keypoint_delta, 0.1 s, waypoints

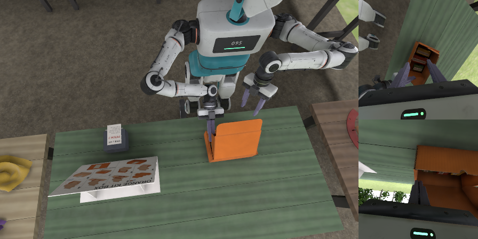R 184 946 246, 9 57 -82, 100 -3 9, 2. L 343 788 355, 3 96 -28, 64 -23 -73, 60. Base. Camera 1053, 1 94 35, 100 -1 0

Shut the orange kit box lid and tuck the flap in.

R501500500503499500494499499 L475459454464500489535504523
